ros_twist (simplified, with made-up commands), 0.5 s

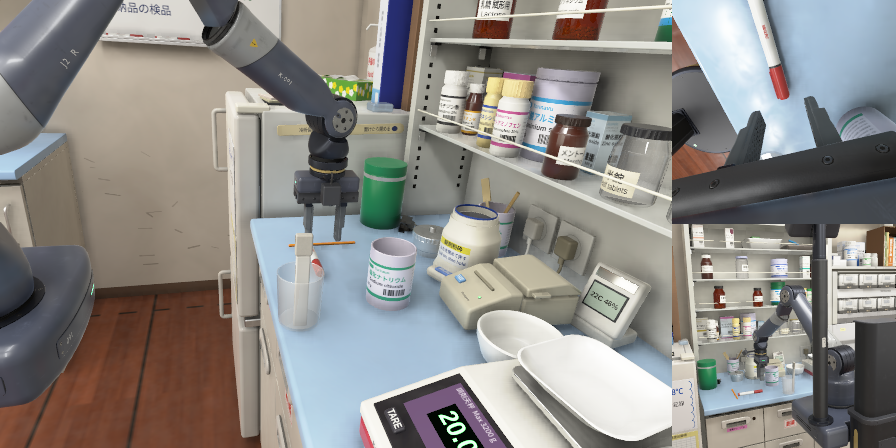R 555 183 89, 0 5 -100, 100 -2 0, 45. Camera 355 -556 425, 27 89 -38, 96 -26 6

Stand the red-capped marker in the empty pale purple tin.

twist: {linear: {x: -0.006, y: 0.007, z: -0.062}, angular: {x: 0.19, y: 0.01, z: -0.04}}
gripper: {position: 0.054}
